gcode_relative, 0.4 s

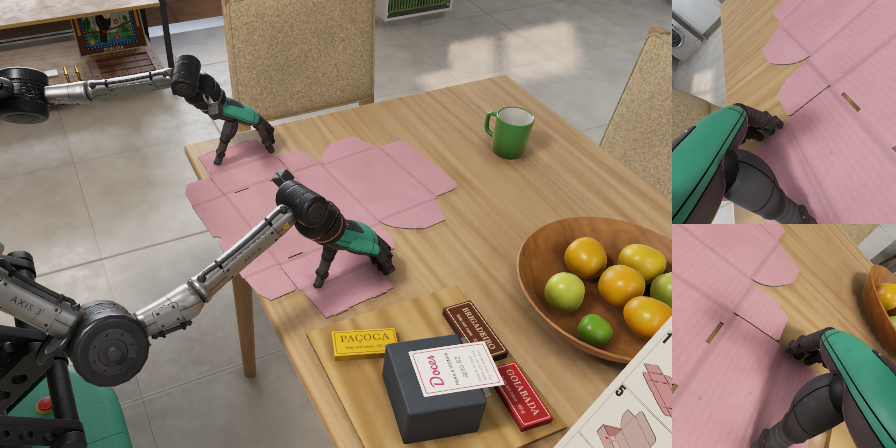R 654 -207 772, -3 -1 -100, 100 7 -3, 96, tips 15 -12 123, 21 106 124, 4 107 125, -13 107 122, -28 104 102. L 610 200 771, -3 -1 -100, -100 -5 3, 96, tips 15 12 123, 21 -106 124, 5 -107 125, -13 -107 122, -28 -104 102. Base. Camera 255 -929 1591, 35 67 -65, 90 -43 3

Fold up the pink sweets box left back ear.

T1 G91 G1 X-57.4 Y-3.3 Z0.5
T1 M100 (middle) 0.0 -1.3 0.1
T2 G91 G1 X-30.6 Y5.9 Z0.2 A0.3 B-0.2 C-4.5 S96.0
T2 M100 (middle) -1.0 0.4 0.4
